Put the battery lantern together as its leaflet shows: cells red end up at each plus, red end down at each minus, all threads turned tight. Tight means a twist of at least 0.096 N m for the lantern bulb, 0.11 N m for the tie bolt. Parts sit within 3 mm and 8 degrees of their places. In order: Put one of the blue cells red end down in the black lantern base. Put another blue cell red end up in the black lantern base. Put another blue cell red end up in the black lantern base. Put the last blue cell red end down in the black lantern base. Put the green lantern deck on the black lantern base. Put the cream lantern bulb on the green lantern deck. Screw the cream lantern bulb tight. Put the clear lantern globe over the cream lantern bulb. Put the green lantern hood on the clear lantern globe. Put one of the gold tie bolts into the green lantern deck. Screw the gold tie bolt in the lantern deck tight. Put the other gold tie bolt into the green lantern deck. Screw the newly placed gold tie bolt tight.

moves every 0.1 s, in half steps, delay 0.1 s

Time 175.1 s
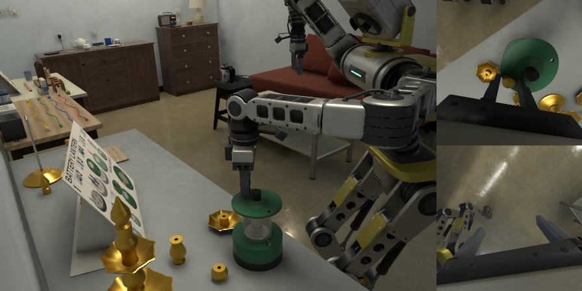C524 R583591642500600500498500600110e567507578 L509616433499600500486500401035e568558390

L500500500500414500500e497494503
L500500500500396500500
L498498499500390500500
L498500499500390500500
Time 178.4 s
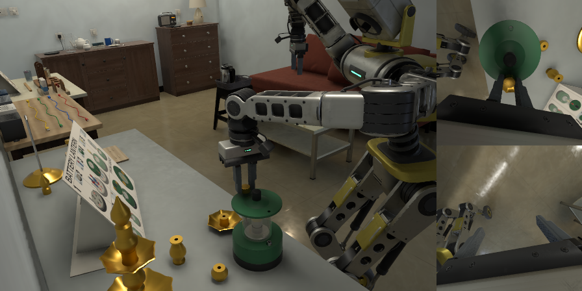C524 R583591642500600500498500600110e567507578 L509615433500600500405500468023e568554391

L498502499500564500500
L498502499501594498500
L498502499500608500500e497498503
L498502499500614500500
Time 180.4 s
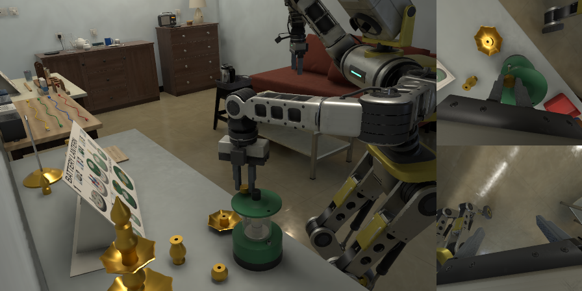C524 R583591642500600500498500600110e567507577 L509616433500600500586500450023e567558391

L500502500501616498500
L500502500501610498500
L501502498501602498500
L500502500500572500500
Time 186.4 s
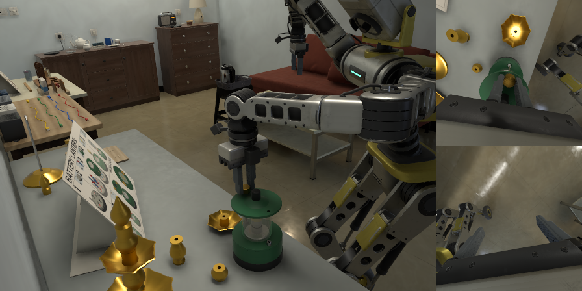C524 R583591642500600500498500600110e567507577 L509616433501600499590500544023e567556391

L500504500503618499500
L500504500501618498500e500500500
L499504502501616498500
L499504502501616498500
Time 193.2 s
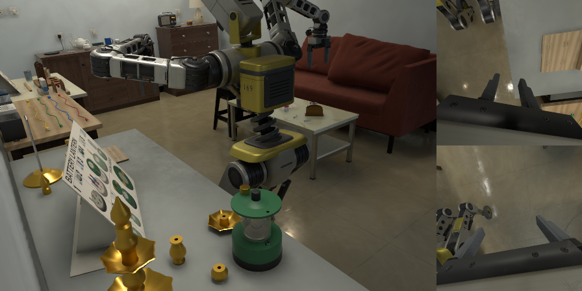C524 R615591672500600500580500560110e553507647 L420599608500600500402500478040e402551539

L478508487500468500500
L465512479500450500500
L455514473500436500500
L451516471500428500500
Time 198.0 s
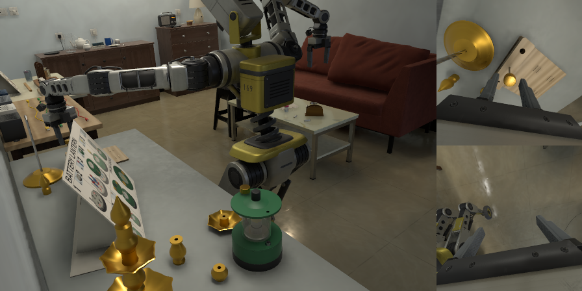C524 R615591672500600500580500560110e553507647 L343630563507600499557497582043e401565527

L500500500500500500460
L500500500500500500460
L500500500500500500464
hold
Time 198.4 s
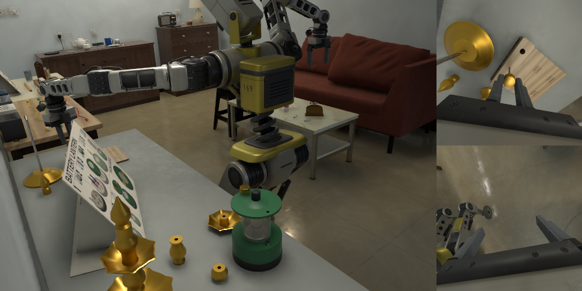C524 R615591672500600500580500560110e553507647 L343630563507600499557497582024e401565527

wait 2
L498478501
L498454501
L505428506
L515412514
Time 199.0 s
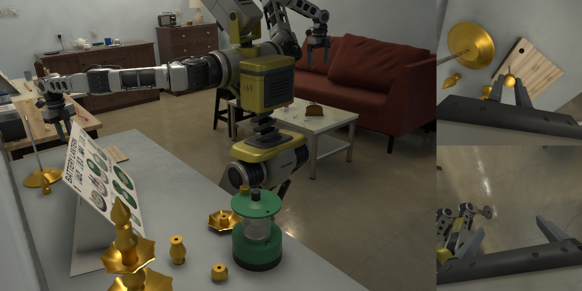C524 R615591672500600500580500560110e553507647 L343623563507600499557497582023e401562526

L542416526e503466478
L567428537e506470468
L578432544
L579432546
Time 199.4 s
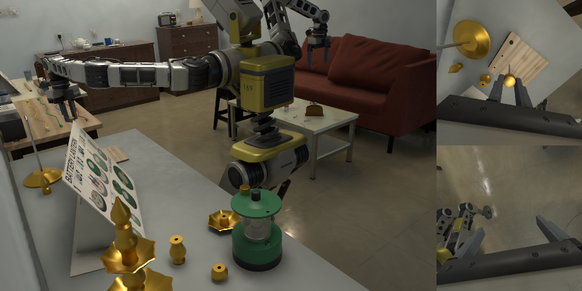C524 R615591672500600500580500560110e553507647 L352607569506600499557497582023e402557521

L579432546
L579432546
L579432546
L578434544499500498500
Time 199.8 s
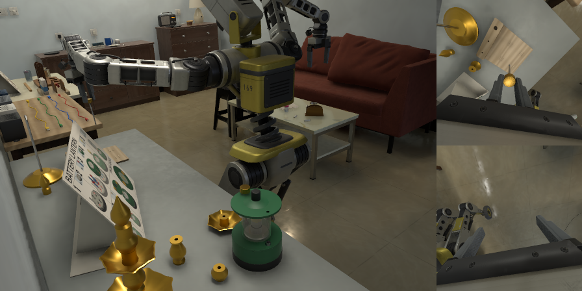C524 R615591672500600500580500560110e553507647 L369592579506600499557497582023e403553519

L569442539
L557452533
L541466525e504476515
L526478515e503482510
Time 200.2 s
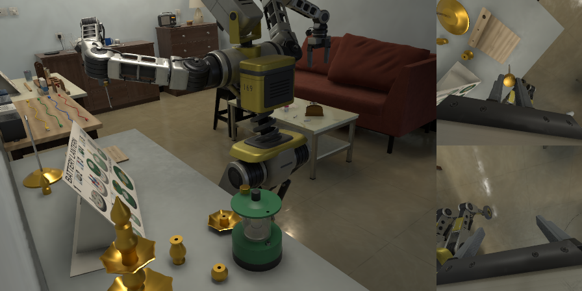C524 R615591672500600500580500560110e553507647 L384579587506600499557497582023e403548524

hold
L502498503
hold
L500500500
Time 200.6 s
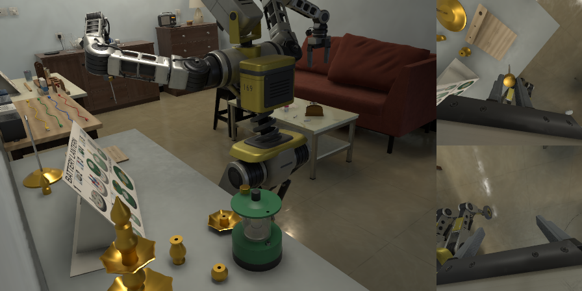C524 R615591672500600500580500560110e553507647 L387576589507600499557497582023e403546525

B499500501
B495500505
B488500514
B480500524
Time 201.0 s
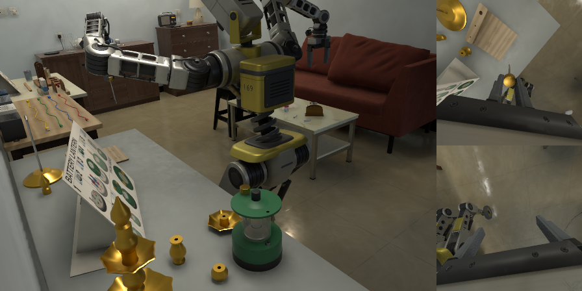C524 R614591672500600500580500560110e553507646 L388576588507600499556497583023e404546524

B472499533
R500500500 L501498497 B464498542
R500500500 L501498497 B457498551
B451498558
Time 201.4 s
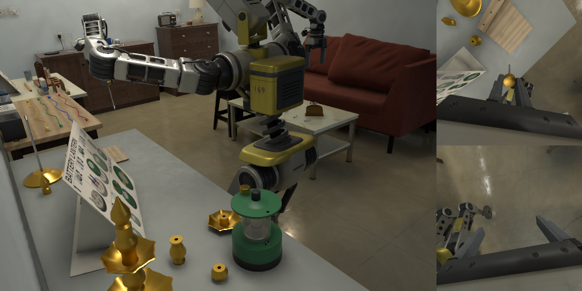C524 R610591671500600500574500568110e552507640 L393576565507600499548497588023e415546502

R499498498 L500500496 B446497564
B442496569
B439496573
R500500500 B436495576
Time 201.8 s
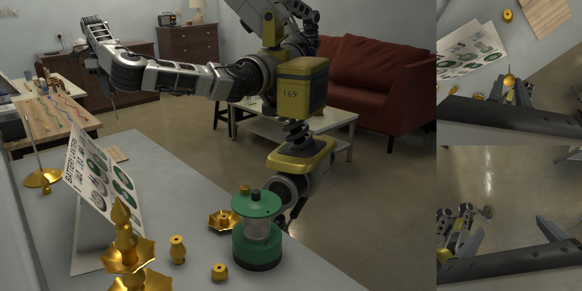C524 R602591667500600500559500581110e551507625 L410576520507600501530497595023e444546464

B435495578
B434495578
R500502502 B435495577
B437496575
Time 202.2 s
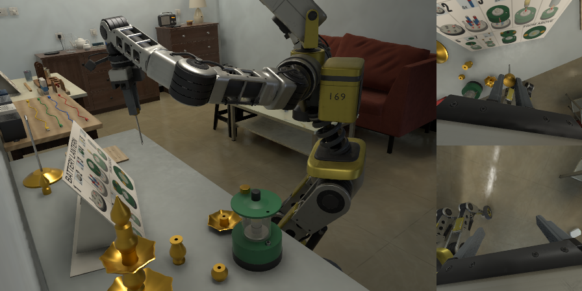C524 R594591660500600500538500592110e554507608 L442576472507600503506497600023e489546425

B440496572
B444496568
B449497562
B454498555
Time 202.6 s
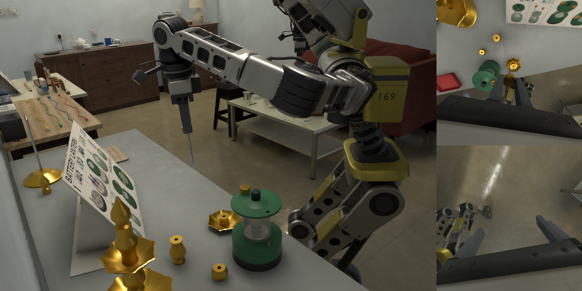C524 R587591652500600500514500599110e562507590 L486576432506600504481497598023e549546397

R500500500 L498500502 B460498547
B467499539
B475499530
L498500501 B483500521
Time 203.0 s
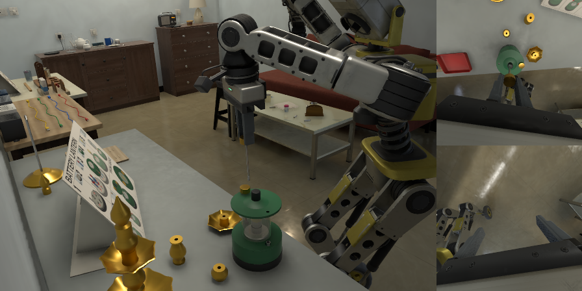C524 R584591647500600500502500600110e567507583 L513576416505600505469497595023e573546390

R499502502 B491500511
R501500503 L497500503
hold
hold
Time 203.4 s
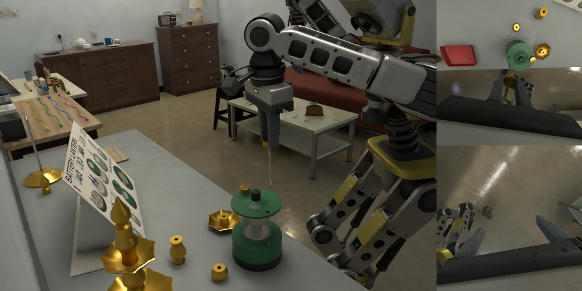C524 R584591646500600500497500600110e569507581 L521576412505600505465497594023e583546388

R501500498
hold
hold
hold
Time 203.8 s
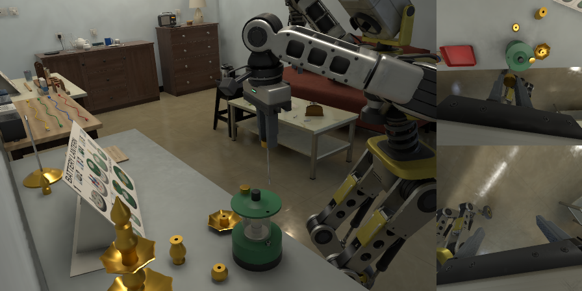C524 R584591646500600500498500600110e569507581 L521576413505600505465497594023e582546389

L498504499500486500500
L496508499498468499500
L495514496496450501500
L494520494496438501500
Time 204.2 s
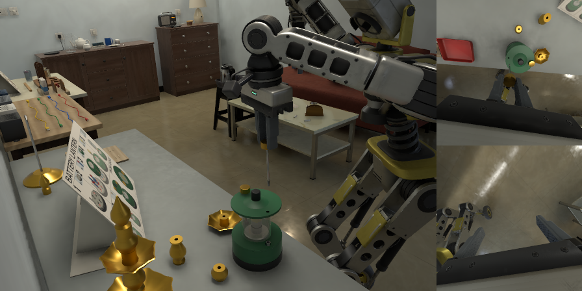C524 R584591646500600500498500600110e569507581 L520577412504600505450498587023e582546388

L492522493496430501500
L491522495496426501500
L491520495495426503500
L491520495495428503500
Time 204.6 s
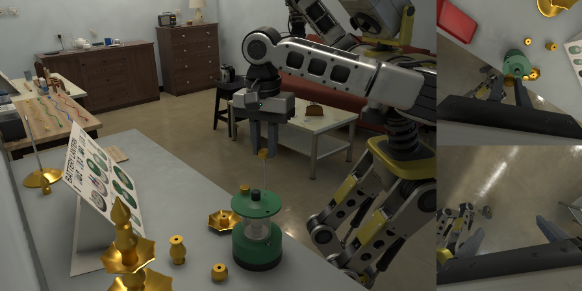C524 R584591646500600500498500600110e569507581 L518582411501600503412500548023e583547388

L493524496496436501500e503500499
L493528496497446501500e503500499
L495528496499466502500
L499530497500486500500
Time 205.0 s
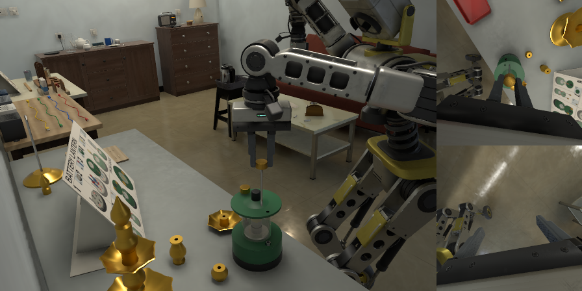C524 R584591646500600500498500600110e569507581 L517588410500600500400500505023e584548387

L500520500
hold
L500500500500500500500
hold
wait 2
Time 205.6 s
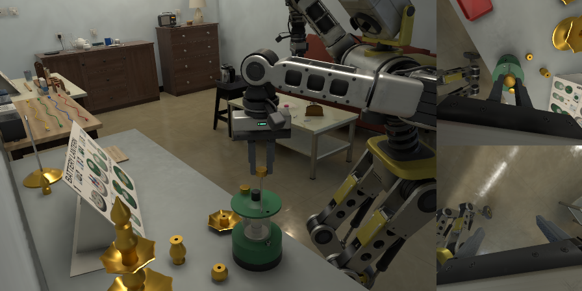C524 R584591646500600500498500600110e569507581 L517591410500600500400500502023e584549387

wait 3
L509500509
L520500517
L519500513
L512504508
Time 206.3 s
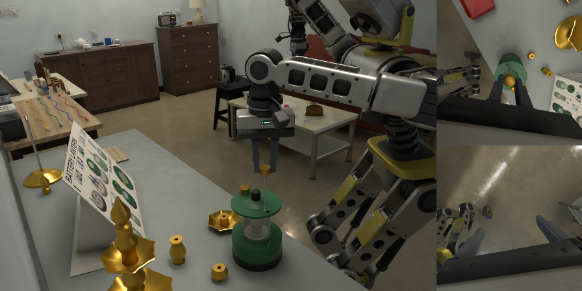C524 R584591646500600500498500600110e569507581 L519591412500600500400500502023e585550386

L505506504501500498500
L502508501
L500508500
L500508500
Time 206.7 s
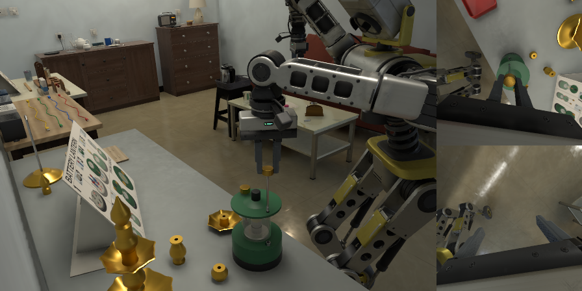C524 R584591646500600500498500600110e569507581 L520593413500600500400500502023e586550386

hold
hold
hold
L500518500
L501536498
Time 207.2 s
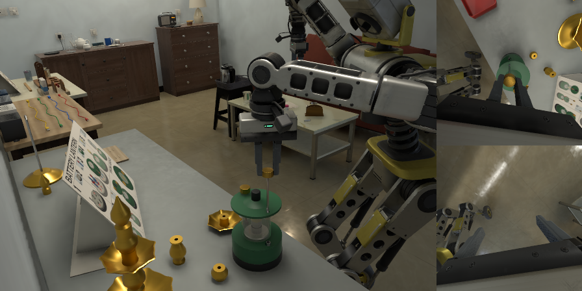C524 R584591646500600500498500600110e569507581 L520593413500600500400500502023e586551386

L501546498
L499550497
L500552500
L500550500499500502500
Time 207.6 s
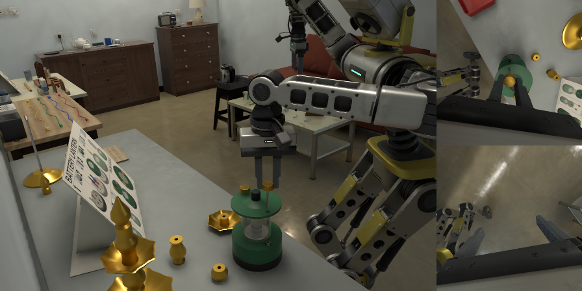C524 R584591646500600500498500600110e569507581 L520603412501600500400501502023e586554385

L501542498
L501530498
L500516500
hold
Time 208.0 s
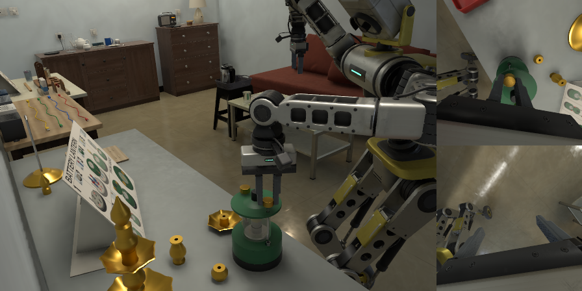C524 R584591646500600500498500600110e569507581 L520613412500600500400500502023e587557384

hold
hold
L500500500
L500506500
L500510500
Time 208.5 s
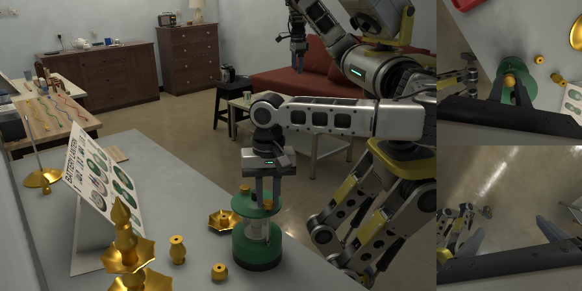C524 R584591646500600500498500600110e569507581 L520613412500600500400500502023e587557384

L500510500
L499508502
hold
hold
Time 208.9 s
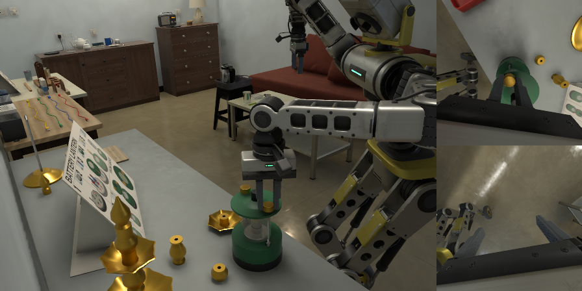C524 R584591646500600500497500600110e569507581 L520615412500600500400500502023e587557384

hold
L499502502502532501500e502492501
L499500502502568501500
L499500502500594500500
L499500502500610500500
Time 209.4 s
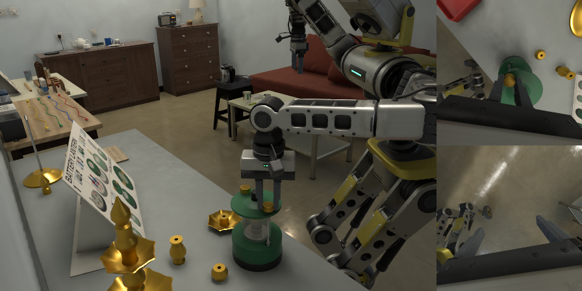C524 R584591646500600500498500600110e569507581 L521615412500600500404500526023e587556384

L500500500502616501500
L500500500502618501500
L500500500500618500500
L499500502500618500500e500496500
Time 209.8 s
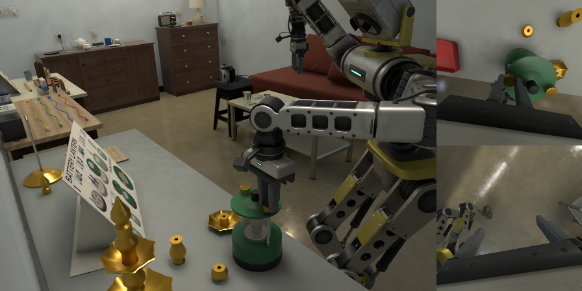C524 R584591646500600500498500600110e569507581 L521615412500600500457500590023e587558384

L499500502502618501500
L497500501502616501500
L498500499502616501500
L497500501502618501500
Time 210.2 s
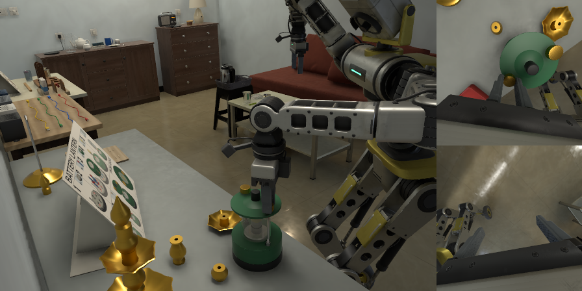C524 R584591646500600500498500600110e569507581 L521615412500600500544500590023e587558384

L497500501502618501500e500498500
L497500501502616501500
L499500502502616501500
L499500502502618501500
